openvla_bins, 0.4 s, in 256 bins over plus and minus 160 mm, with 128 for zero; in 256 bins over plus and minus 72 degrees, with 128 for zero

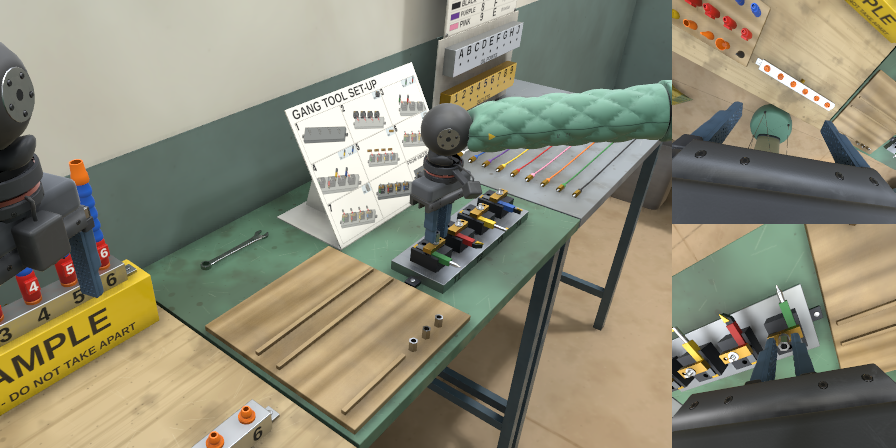R 188 16 1122, 0 85 53, -77 34 -54, 21. L -258 86 522, 0 85 53, 39 -49 78, 110. Camera 1559, 0 -85 -53

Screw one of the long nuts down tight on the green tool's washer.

128 128 128 128 110 117 1 128 128 128 128 128 128 255
